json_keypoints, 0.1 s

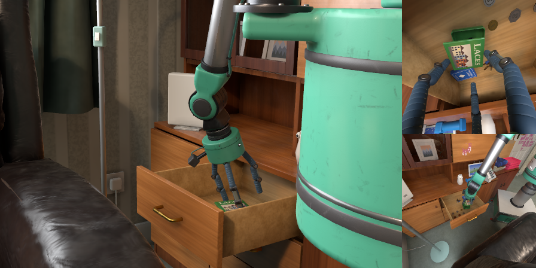R 702 319 74, 20 -30 -93, 44 88 -19, 97. Camera -642 167 574, 95 19 -23, 20 -98 2
{"arm": {"points": [677.9, 354.6, 185.6, 676.7, 267.4, 84.6, 728.1, 370.0, 62.9]}}

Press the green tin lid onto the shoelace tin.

{"arm": {"points": [683.1, 366.3, 164.2, 685.4, 284.0, 61.8, 731.9, 378.5, 42.8]}}
